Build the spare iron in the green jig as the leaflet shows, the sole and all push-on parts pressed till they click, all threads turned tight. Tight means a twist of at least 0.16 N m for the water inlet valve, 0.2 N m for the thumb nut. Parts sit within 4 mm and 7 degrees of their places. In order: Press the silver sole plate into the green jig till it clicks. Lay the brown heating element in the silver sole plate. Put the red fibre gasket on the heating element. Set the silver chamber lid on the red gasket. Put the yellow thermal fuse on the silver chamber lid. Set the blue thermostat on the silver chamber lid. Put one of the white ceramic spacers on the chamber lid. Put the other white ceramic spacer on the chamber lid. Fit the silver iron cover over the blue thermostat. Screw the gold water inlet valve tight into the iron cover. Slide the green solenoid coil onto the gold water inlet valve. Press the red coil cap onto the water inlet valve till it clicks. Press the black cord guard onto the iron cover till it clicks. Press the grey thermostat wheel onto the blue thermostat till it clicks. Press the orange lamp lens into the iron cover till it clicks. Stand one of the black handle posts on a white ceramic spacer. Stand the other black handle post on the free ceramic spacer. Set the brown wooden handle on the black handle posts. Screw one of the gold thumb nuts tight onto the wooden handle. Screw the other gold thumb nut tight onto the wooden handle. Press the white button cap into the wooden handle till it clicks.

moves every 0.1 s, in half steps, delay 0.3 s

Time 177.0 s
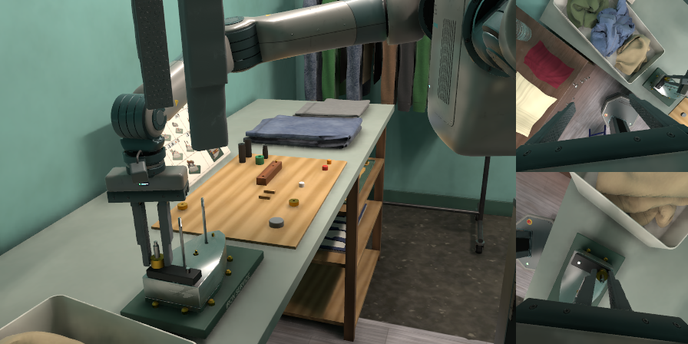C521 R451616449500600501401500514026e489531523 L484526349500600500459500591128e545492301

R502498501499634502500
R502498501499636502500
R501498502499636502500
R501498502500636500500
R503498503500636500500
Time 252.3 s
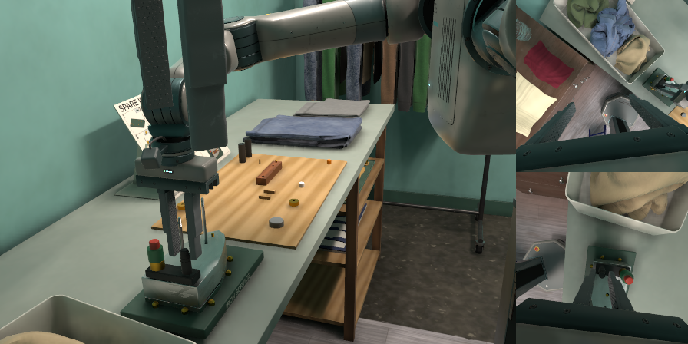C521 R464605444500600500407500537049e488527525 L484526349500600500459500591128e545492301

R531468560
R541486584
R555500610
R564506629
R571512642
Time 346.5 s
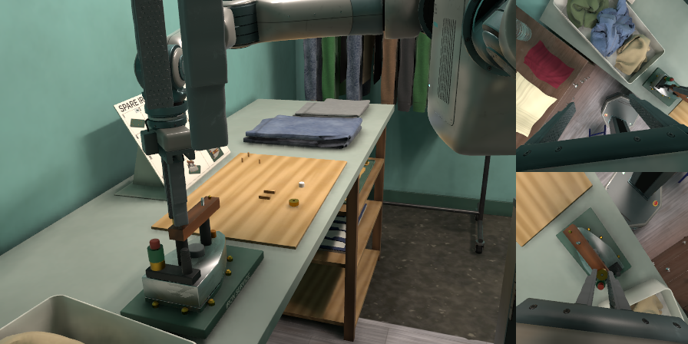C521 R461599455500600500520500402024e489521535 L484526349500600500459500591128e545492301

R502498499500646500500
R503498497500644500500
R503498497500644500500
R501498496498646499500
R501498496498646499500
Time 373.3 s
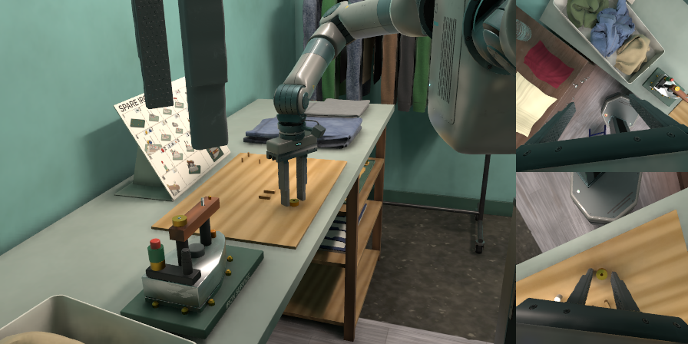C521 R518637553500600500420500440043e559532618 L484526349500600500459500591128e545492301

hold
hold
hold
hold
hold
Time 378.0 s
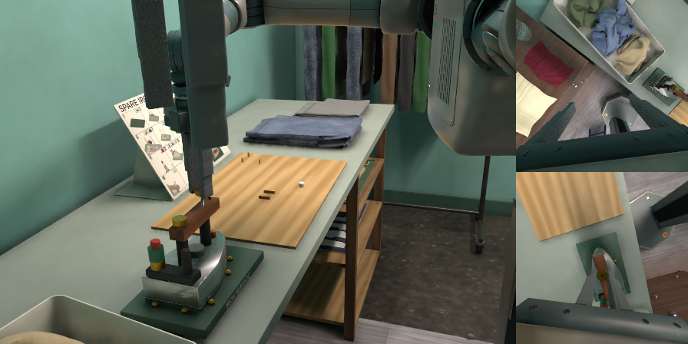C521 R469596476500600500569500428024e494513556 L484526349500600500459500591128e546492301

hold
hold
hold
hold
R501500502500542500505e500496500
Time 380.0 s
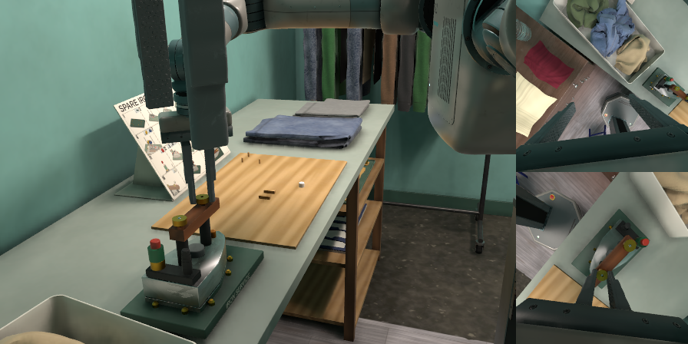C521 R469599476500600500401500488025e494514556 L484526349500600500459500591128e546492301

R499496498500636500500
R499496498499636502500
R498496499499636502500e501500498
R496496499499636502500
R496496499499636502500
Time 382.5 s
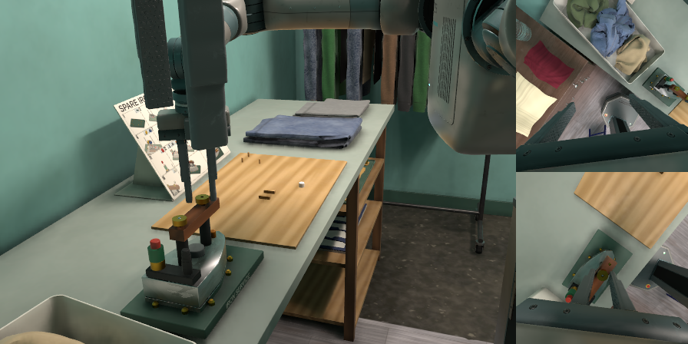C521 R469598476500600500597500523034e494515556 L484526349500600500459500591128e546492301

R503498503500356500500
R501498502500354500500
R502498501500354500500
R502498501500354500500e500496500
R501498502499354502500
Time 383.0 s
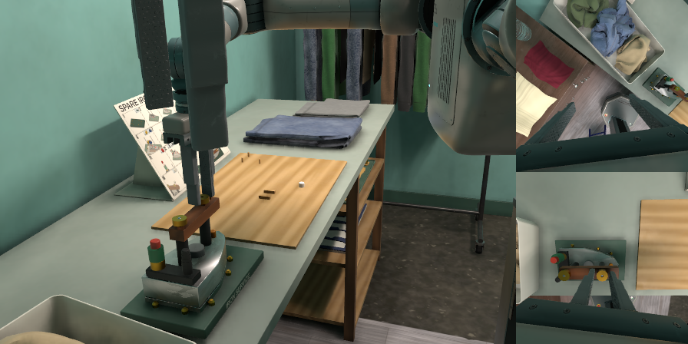C521 R469598476500600500531500595034e494515556 L484526349500600500459500591128e546492301

R501498502498354501500
R503498503500354500500
R503498503500356500500e498498493
R502498501500356500500
R502498501500354500500
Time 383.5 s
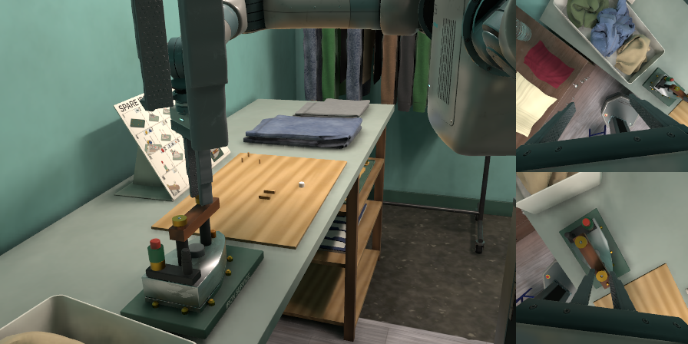C521 R469598476500600500433500574034e494515556 L484526349500600500459500591128e546492301

R503500503500354500500
R503500503500354500500
R501498502500354500500e500496500
R501498502500354500500
R502498501499354502500
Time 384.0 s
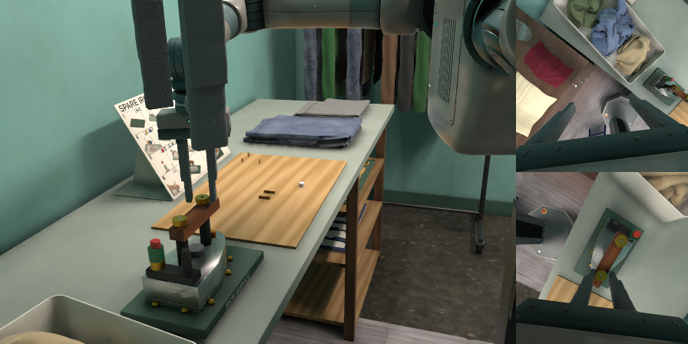C521 R469598476500600500402500480034e494514556 L484526349500600500459500591128e546492301

R504498501500354500500
R504498501500354500500
R501498502500356500500e500498500
R501498502500356500500
R501498502500354500500
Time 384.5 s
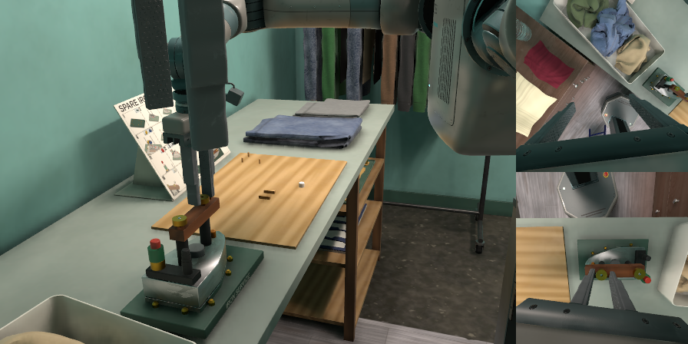C521 R469598476500600500468500405034e494514556 L484526349500600500459500591128e546492301

R502498501500354500500
R504498501500354500500e500500500
R503498503500362500487
R503498503500400500500
R501498502499452502500
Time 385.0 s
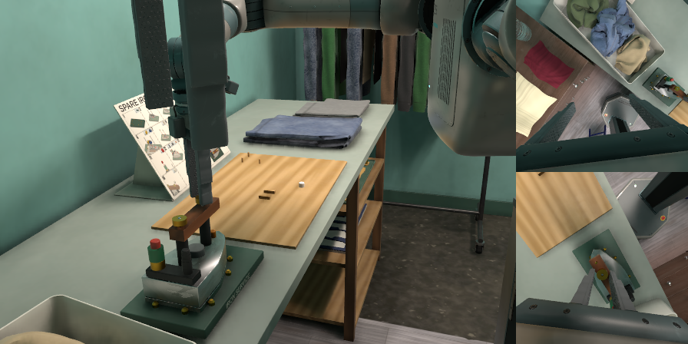C521 R469598476500600500566500425034e494514555 L484526349500600500459500591128e546492301

R501498502499524502494
R501498502500586500500
R499498502500624500500e499500498
R499498502500640500500
R501498502500644500500
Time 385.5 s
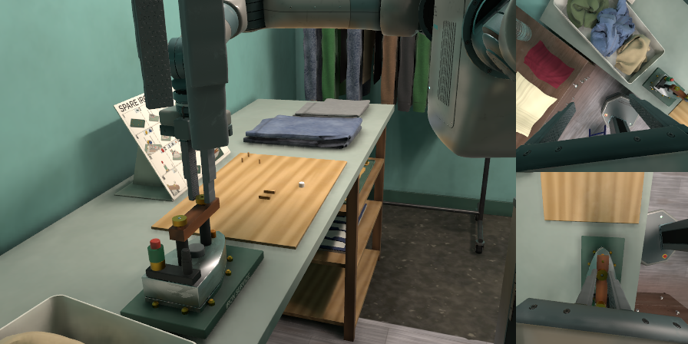C521 R469598476500600500582500442025e494514556 L484526349500600500459500591128e545493301

R501498502500646500500e500500500
R501498502500646500500
R502498501500646500500
R502498501500646500500
R502498501500646500500e500502500
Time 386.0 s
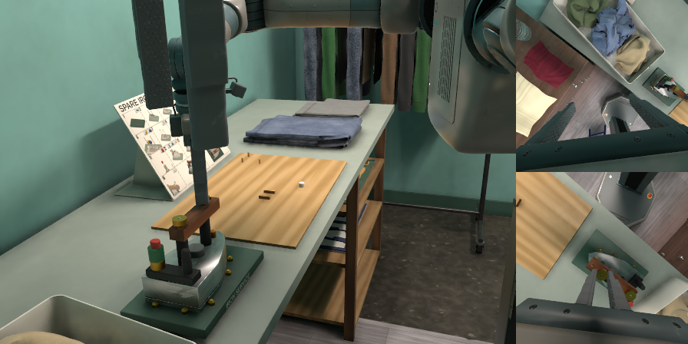C521 R469598476500600500494500400024e494514556 L484526349500600500459500591128e546492301

R502498501500646500500
R500498500500646500500
R500498500500646500500
R500498500500646500500e500500500
R500498500500646500500
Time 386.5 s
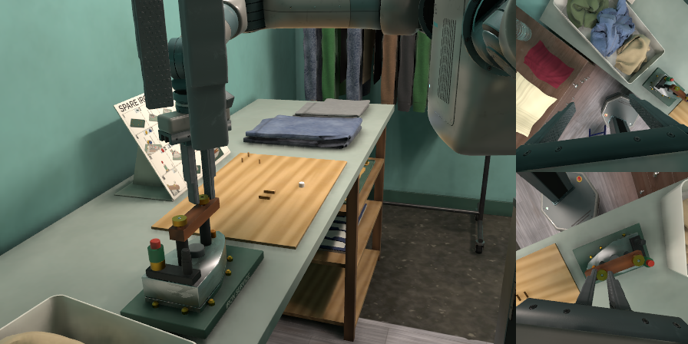C521 R469598476500600500410500456024e494514556 L484526349500600500459500591128e546492301

R500498500500646500500
R500498500500646500500
R500498500499646502500
R498498499499646502500e499502498
R498498499499646502500
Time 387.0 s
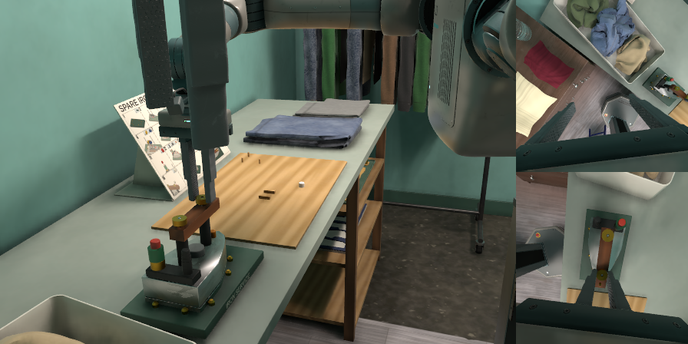C521 R470598476501600500417501555024e494515556 L484526349500600500459500591128e545492301

R498498499499646502500
R498498499499646502500e499502498
R498498501500644500500
R498498501500644500500
R498498501502646501500
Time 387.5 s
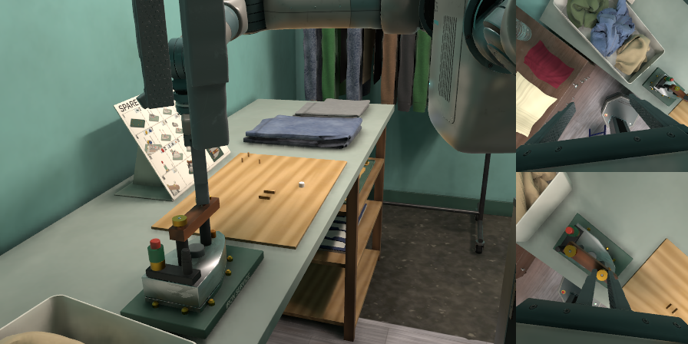C521 R470598476501600500506500600024e494515556 L484526349500600500459500591128e546492301

R498498501502646501500e497502497
R499498502502646501500
R499498502502638501500
R499498502502600501500
hold
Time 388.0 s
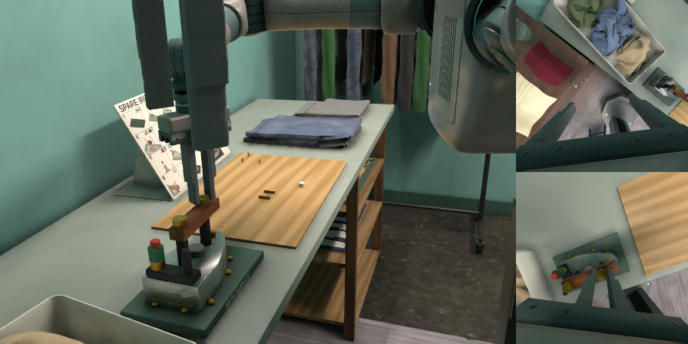C521 R470598476501600500589500545024e494516556 L484526349500600500459500591128e546492301

R499498502499520502500
R499498502499506502500
hold
hold
hold
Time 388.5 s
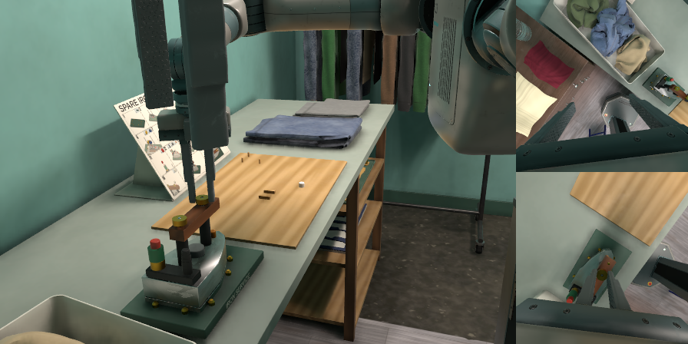C521 R469598476501600500600499503024e494516556 L484526349500600500459500591128e546492301

R501498502500500500500
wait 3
R501498502500500500510
R499498502499492502500
R501500502499454502500
R502500501499408502500
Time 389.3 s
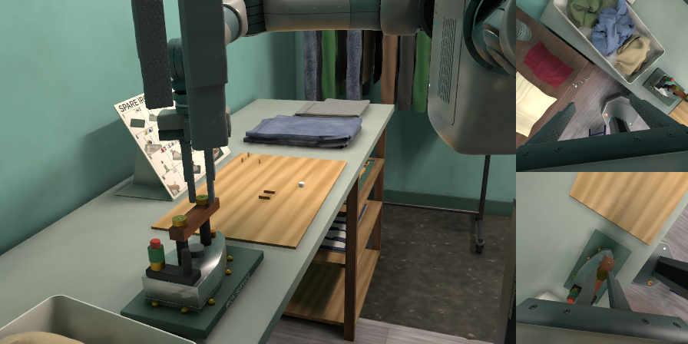C521 R469598476501600500600499502034e494516556 L484526349500600500459500591128e546492301

R504498501500374500500
R502498501500360500500
R501498502500356500500e499496498
R501498502500354500500
R503498503499354502500
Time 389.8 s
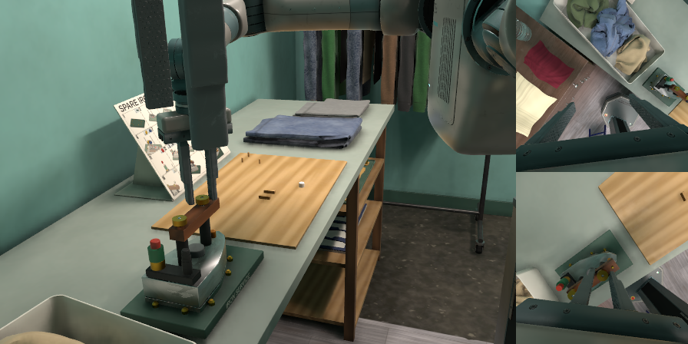C521 R469598476500600500581500559034e494516556 L484526349500600500459500591128e546492301

R504498501499354502500
R504498501498354501500
R502498501500354500500e500494494
R501498502500354500500
R501498502500356500500
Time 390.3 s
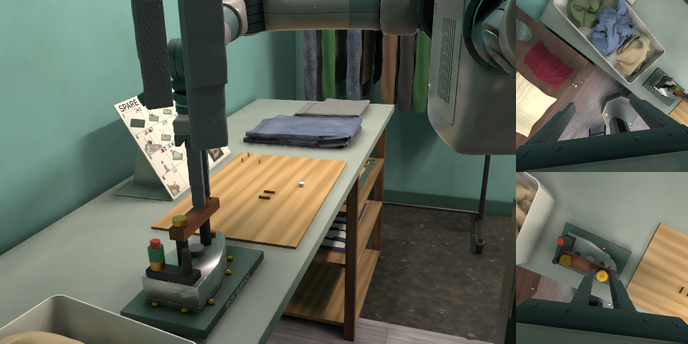C521 R469598476500600500490500599034e494516556 L484526349500600500459500591128e546492301

R501498502500356500500
R501498502500354500500
R502498501499354502500
R504498501498354501500e499496496
R504498501500354500500
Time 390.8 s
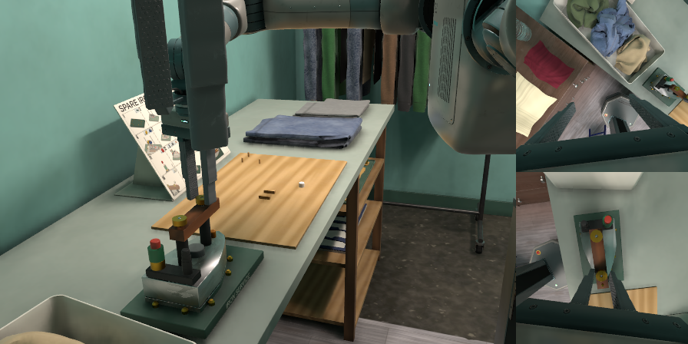C521 R469598476500600500409500541034e494515556 L484526349500600500459500591128e546492301

R501498502500354500500
R501498502500354500500
R501498502500356500500
R503498503500356500500
R503498503499354502500e500498500
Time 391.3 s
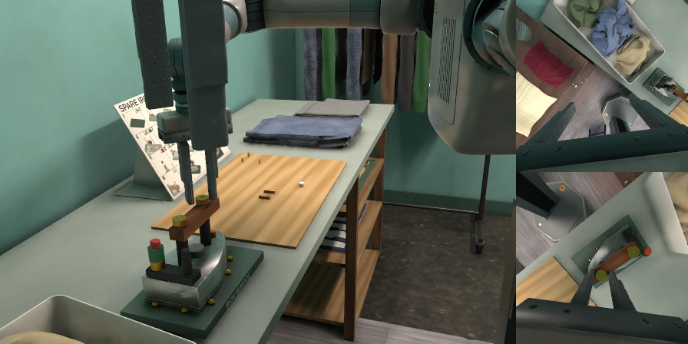C521 R469598476500600500419500442034e494514556 L484526349500600500459500591128e546492301

R504500501499354502500
R501498502500354500500
R502498501500354500500
R501498502500354500500
R502498501499354502500e498496493
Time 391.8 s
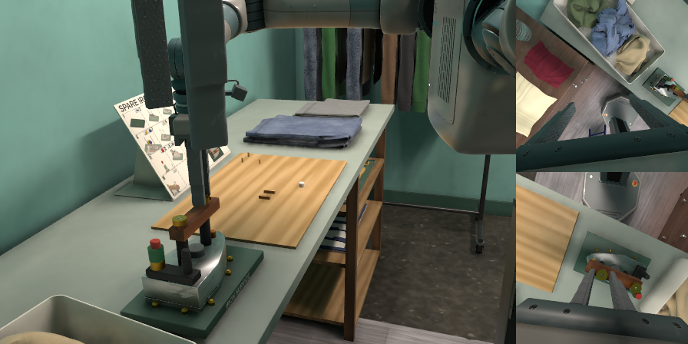C521 R469598476500600500509500400034e494514556 L484526349500600500459500591128e546492301

R503498503499362502487
R503498503499400502500
R503500503500452500500
R501500502500526500493
R501500502500586500500
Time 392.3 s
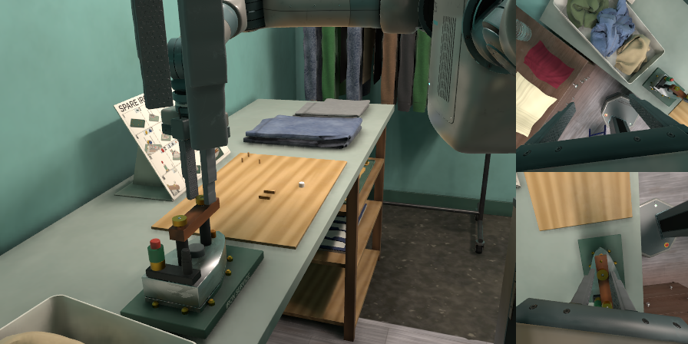C521 R469598476500600500588500452026e494514556 L484526349500600500459500591128e546492301

R501500502500624500500
R501500502500640500504e499500496 Le498502501
R501500502500644500500
R501500502501646498500
R501500502501646498500
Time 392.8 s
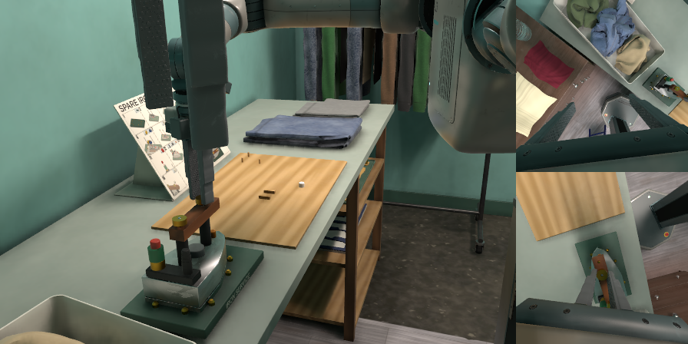C521 R469598476500600500553500415025e494514556 L484526349500600500459500591128e546492301

R502500501500646500500
R502500501500646500500
R502500501500646500500e500502500
R502500501500646500500
R502500499500646500500
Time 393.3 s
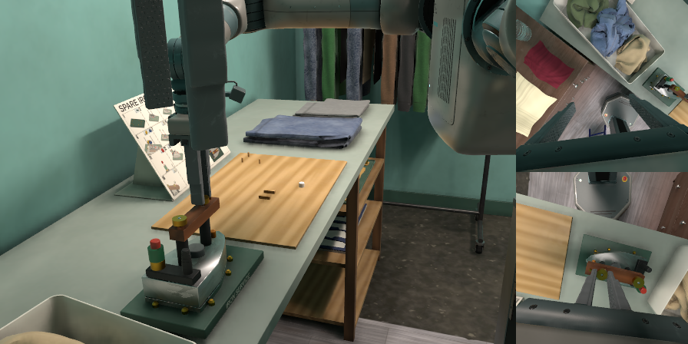C521 R469598476500600500453500412025e494515556 L484526349500600500459500591128e546492301

R502500499500646500500
R501500498500646500500
R501500498500646500500e500502500
R501500498499646502500
R499500498499646502500
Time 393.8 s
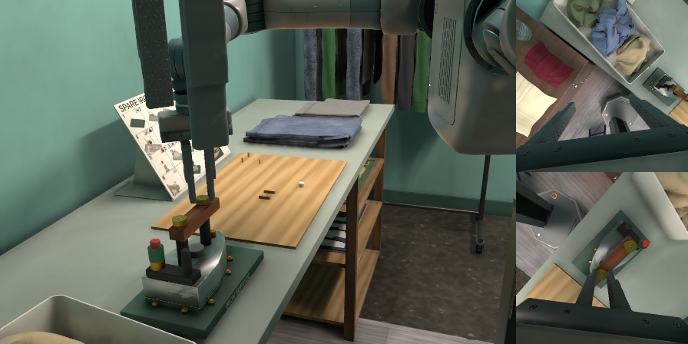C521 R469598476500600500401500486024e494515556 L484526349500600500459500591128e546492301

R499500498499644502500
R499500498499644502500e499504502
R498500499499646502500
R496500499499646502500
R496500499499646502500
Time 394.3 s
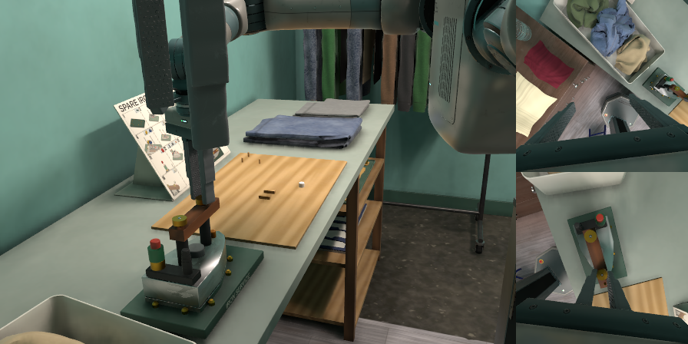C521 R470598476501600500446500584024e494516556 L484526349500600500459500591128e546492301

R496500501499646502500e499502498
R496500501499646502500
R498500501499646502500
R498500501502646501500
R497500503502646501500
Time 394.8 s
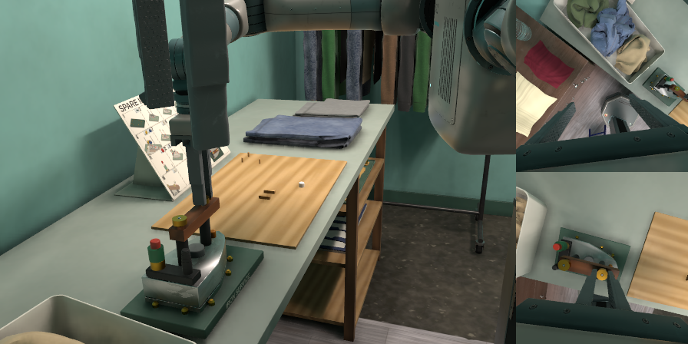C521 R470598476501600500546500589024e494516556 L484526349500600500459500591128e546492301

R497500503502638501500e499500498
R499500504500600500500
R499500504500556500500
hold
hold
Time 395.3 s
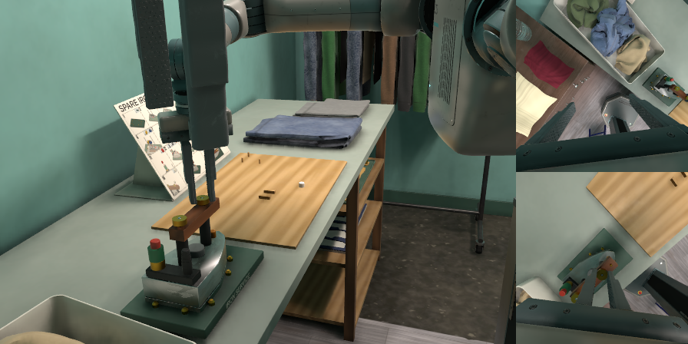C521 R469599476500600499599500512024e494517556 L484526349500600500459500591128e546492301

hold
hold
R501498502
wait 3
R501498502500500500500
hold
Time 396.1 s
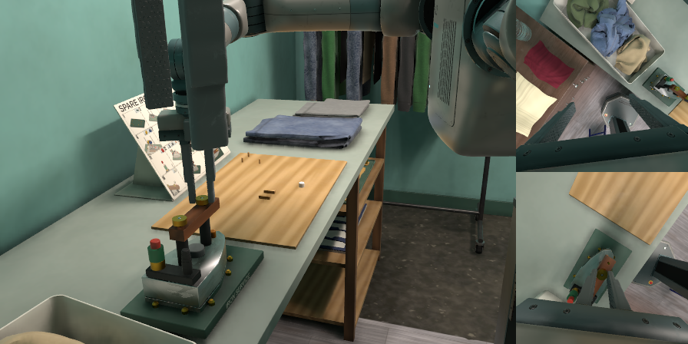C521 R469599476500600499600500502024e494517556 L484526349500600500459500591128e545492301

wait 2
R501498502500500500510
R499498504500492500500
R501500504500454500500
R501500502499408502500
R504498501499374502500
R504498501499360502500
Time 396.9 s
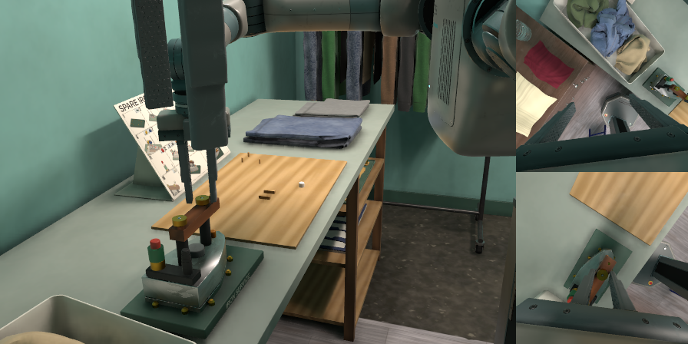C521 R469599476501600499600500508034e495517556 L484526349500600500459500591128e546492301

R504498501499356502500e497496495
R501498502499356502500
R501498502499354502500
R501498502500354500500
R502498501500354500500
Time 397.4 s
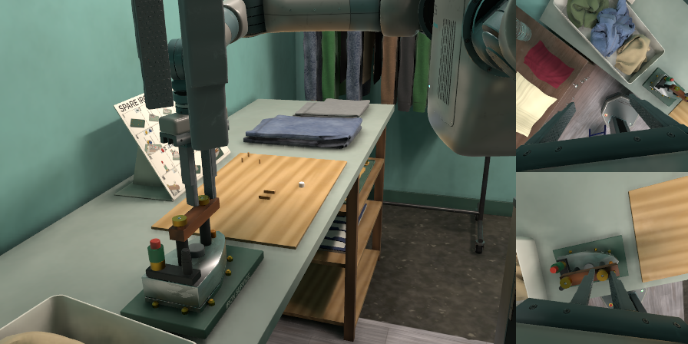C521 R469599476500600500559500581034e495517556 L484526349500600500459500591128e546492301

R502498501500354500500e499496496
R502498501499354502500
R501498502499354502500
R503498503499354502500
R503498503500356500500
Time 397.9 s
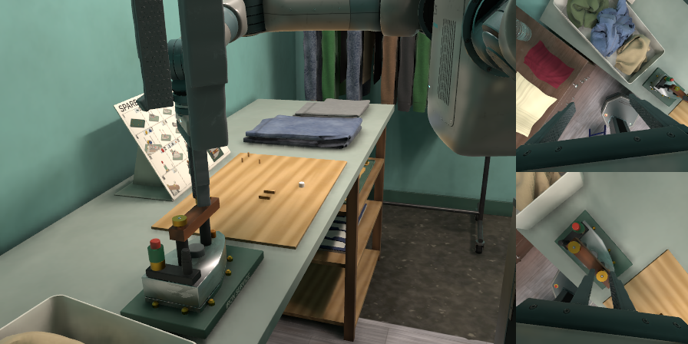C521 R469599476501600500460500592034e494516556 L484526349500600500459500591128e546492301

R501498502500356500500e500496500
R502498501500354500500
R502498501500354500500
R504498501500354500500
R503498503500354500500
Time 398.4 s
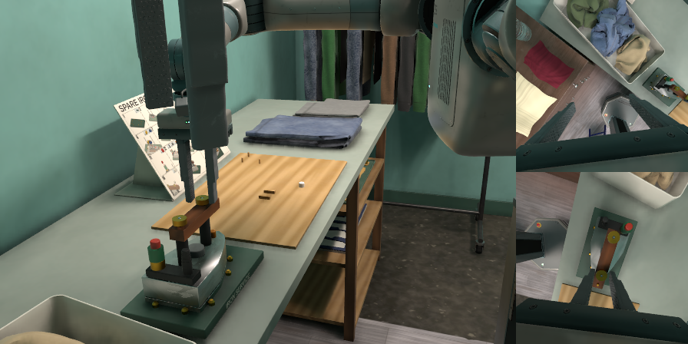C521 R469599476500600500400500501034e494515556 L484526349500600500459500591128e546492301

R501498502500354500500e500498500
R501498502500354500500
R501498502500356500500
R502500501500354500500
R502500501500354500500e500498500
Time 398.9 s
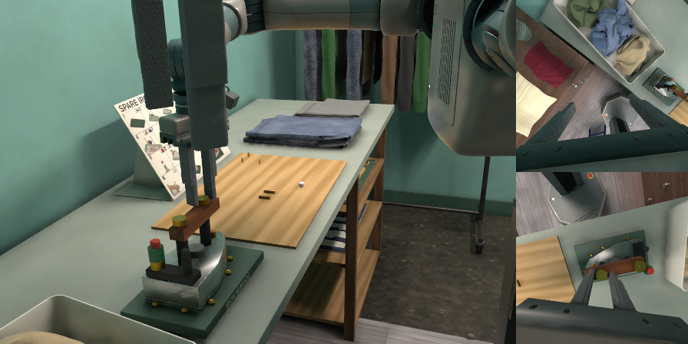C521 R469599476500600500440500420034e494515556 L484526349500600500459500591128e546492301

R503500503499354502500
R503498503499354502500
R503498503500354500500
R502498501500362500487
R502498501500400500500
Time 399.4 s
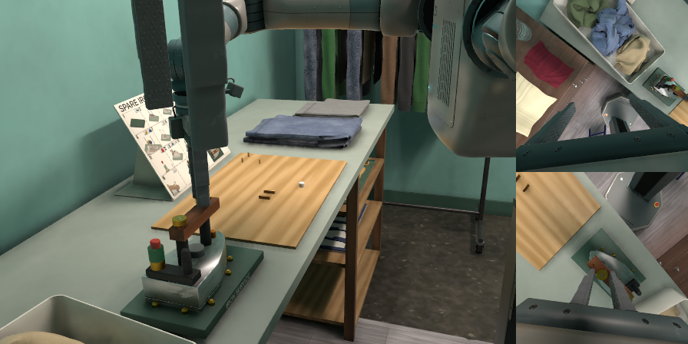C521 R469599476500600500549500413034e494515556 L484526349500600500459500591128e546493301

R502498501500452500500e498496493
R501498502500526500500
R501498504500586500500
R501498504500624500492
R501498502500640500500
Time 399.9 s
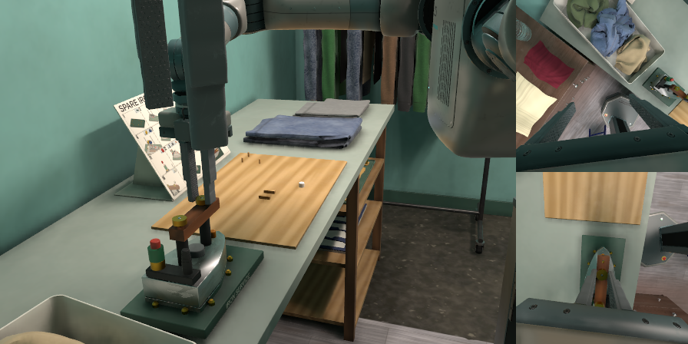C521 R469599476500600500589500454026e494514555 L484526349500600500459500591128e546492301

R501498502500644500500
R501498502500646500500e498500493
R501498502500646500500
R502498501500646500500
R502498501500646500500
